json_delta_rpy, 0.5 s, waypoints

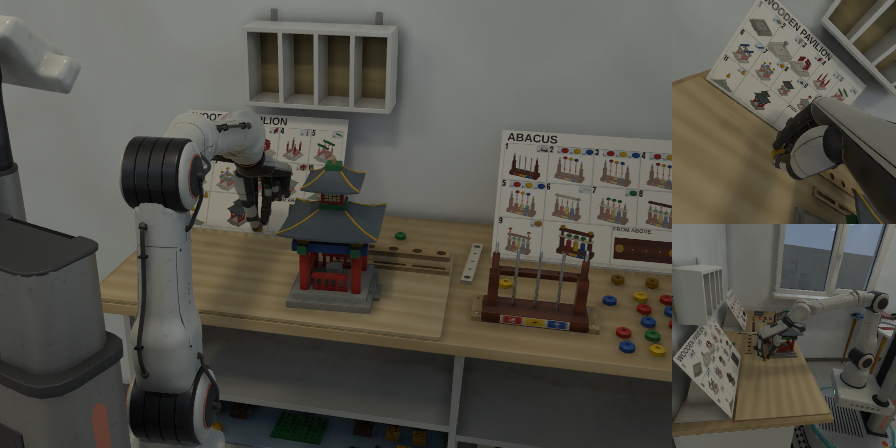R 614 243 103, 10 3 -99, 94 33 10, 5, tips 21 53 176, 34 78 178, 9 81 179, -14 59 82, -31 58 74. Base. Camera -636 -694 751, 79 46 -39, 51 -86 1

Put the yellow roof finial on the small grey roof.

{"arm": {"position": {"x": -9.7, "y": -39.7, "z": 109.8}, "rotation": {"roll": -0.5, "pitch": 0.0, "yaw": 0.5}, "grip": 0.00, "thumb": {"thumb_x": 0.8, "thumb_y": 7.8, "thumb_z": -2.2}, "index": {"index_x": -0.9, "index_y": -3.7, "index_z": -1.2}, "middle": {"middle_x": -0.4, "middle_y": -4.8, "middle_z": -2.2}, "ring": {"ring_x": -0.8, "ring_y": 3.4, "ring_z": -2.9}, "little": {"little_x": 0.1, "little_y": 0.4, "little_z": -1.2}}}
